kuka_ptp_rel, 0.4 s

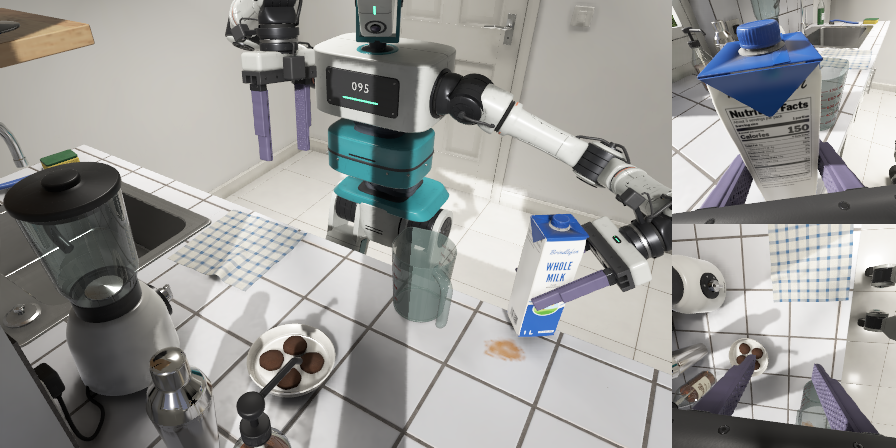R joints 122 -6 -87 47 -70 100 155, 515 68 315, 17 12 -98, -98 14 -15, 80. L joints -21 69 42 75 -55 90 -75, 411 514 120, 51 -70 -50, -80 -59 1, 67. Torso joints 377. Camera 1109 589 693, -67 -47 -57, -56 83 -2

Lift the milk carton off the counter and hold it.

R: PTP_REL {A1 0.21, A2 -0.11, A3 0.08, A4 -0.19, A5 0.07, A6 0.18, A7 -0.03}
L: PTP_REL {A1 6.31, A2 8.11, A3 -13.90, A4 -4.24, A5 7.70, A6 -5.20, A7 -3.28}
L: GRIP(60.9)
SET_torso({t1 -1.6})
